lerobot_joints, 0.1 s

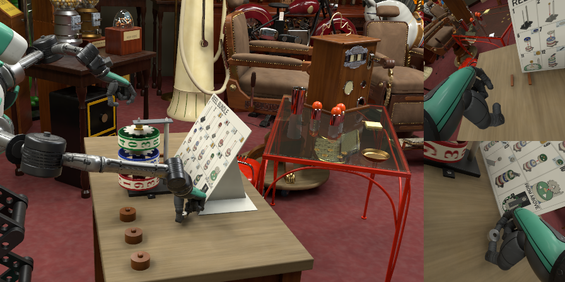R joints 99 55 -105 62 129 -53 -58, 627 -347 5, -1 0 -100, 64 77 0, 9, tips 18 29 106, 18 63 108, 7 44 65, -10 41 58, -21 40 53. L joints 123 50 -93 120 72 -90 98, 502 127 211, 8 -15 -99, -90 -43 0, 18, tips 17 -23 107, 17 -70 108, 6 -43 74, -10 -41 66, -21 -39 59. Torso joints 207. Base. Camera 308 -1595 736, 28 89 -35, 96 -28 5
{"right_j1.pos": 99.3, "right_j2.pos": 54.8, "right_j3.pos": -104.7, "right_j4.pos": 61.9, "right_j5.pos": 128.7, "right_j6.pos": -52.8, "right_j7.pos": -57.8, "right_grip.pos": 9, "right_thumb_x.pos": 17.8, "right_thumb_y.pos": 29.3, "right_thumb_z.pos": 106.4, "right_index_x.pos": 17.9, "right_index_y.pos": 63.0, "right_index_z.pos": 108.1, "right_middle_x.pos": 6.6, "right_middle_y.pos": 43.7, "right_middle_z.pos": 65.3, "right_ring_x.pos": -9.5, "right_ring_y.pos": 40.5, "right_ring_z.pos": 57.9, "right_little_x.pos": -21.3, "right_little_y.pos": 40.5, "right_little_z.pos": 53.1, "left_j1.pos": 122.6, "left_j2.pos": 49.8, "left_j3.pos": -93.0, "left_j4.pos": 120.3, "left_j5.pos": 71.9, "left_j6.pos": -90.0, "left_j7.pos": 98.0, "left_grip.pos": 19, "left_thumb_x.pos": 16.5, "left_thumb_y.pos": -23.4, "left_thumb_z.pos": 106.6, "left_index_x.pos": 16.8, "left_index_y.pos": -70.5, "left_index_z.pos": 107.7, "left_middle_x.pos": 6.5, "left_middle_y.pos": -43.1, "left_middle_z.pos": 73.7, "left_ring_x.pos": -9.8, "left_ring_y.pos": -40.7, "left_ring_z.pos": 66.4, "left_little_x.pos": -21.3, "left_little_y.pos": -39.1, "left_little_z.pos": 59.4, "t1.pos": 206.8, "forward.pos": 0.0, "left.pos": 0.0, "turn_left.pos": 0.0}

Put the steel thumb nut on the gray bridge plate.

{"right_j1.pos": 105.1, "right_j2.pos": 54.8, "right_j3.pos": -107.7, "right_j4.pos": 64.0, "right_j5.pos": 129.2, "right_j6.pos": -55.1, "right_j7.pos": -55.6, "right_grip.pos": 0, "right_thumb_x.pos": 17.7, "right_thumb_y.pos": 34.1, "right_thumb_z.pos": 103.5, "right_index_x.pos": 19.7, "right_index_y.pos": 54.0, "right_index_z.pos": 104.0, "right_middle_x.pos": 6.5, "right_middle_y.pos": 43.7, "right_middle_z.pos": 63.6, "right_ring_x.pos": -9.6, "right_ring_y.pos": 40.6, "right_ring_z.pos": 57.5, "right_little_x.pos": -21.3, "right_little_y.pos": 41.5, "right_little_z.pos": 51.5, "left_j1.pos": 122.5, "left_j2.pos": 49.9, "left_j3.pos": -93.0, "left_j4.pos": 120.4, "left_j5.pos": 71.9, "left_j6.pos": -90.0, "left_j7.pos": 98.0, "left_grip.pos": 20, "left_thumb_x.pos": 17.1, "left_thumb_y.pos": -22.6, "left_thumb_z.pos": 106.8, "left_index_x.pos": 16.8, "left_index_y.pos": -70.5, "left_index_z.pos": 107.7, "left_middle_x.pos": 6.5, "left_middle_y.pos": -43.1, "left_middle_z.pos": 73.8, "left_ring_x.pos": -9.9, "left_ring_y.pos": -40.7, "left_ring_z.pos": 66.5, "left_little_x.pos": -21.1, "left_little_y.pos": -39.2, "left_little_z.pos": 59.4, "t1.pos": 207.0, "forward.pos": 0.0, "left.pos": 0.0, "turn_left.pos": 0.0}
